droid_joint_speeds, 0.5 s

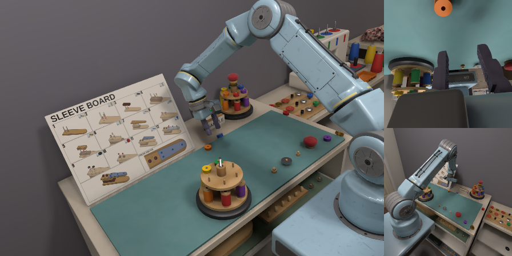R joints 9 52 27 85 -45 81 -10, 584 62 94, -32 -6 -94, 19 -98 0, 38. Torso joints 504. Camera -135 595 645, 72 -47 -51, -60 -79 -12

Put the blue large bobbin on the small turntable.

[-0.01, 0.49, -0.23, -0.88, -0.12, 0.69, -0.42, 0.47, 0.000]
